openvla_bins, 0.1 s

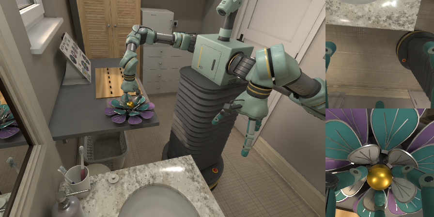R -188 -34 998, -9 81 58, -99 0 -15, 45, tips 0 -30 146, 27 15 147, -26 15 147. L 247 79 566, -9 81 58, -79 -41 45, 142, tips 0 82 147, 71 -41 147, -71 -41 147. Base. Camera 645, 9 -81 -58

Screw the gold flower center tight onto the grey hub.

128 129 129 129 122 125 80 128 128 128 128 128 128 128 128 128 128 128 128 128 128 128 255 128 128 128 128 128 128 128 128 128 128 128 128
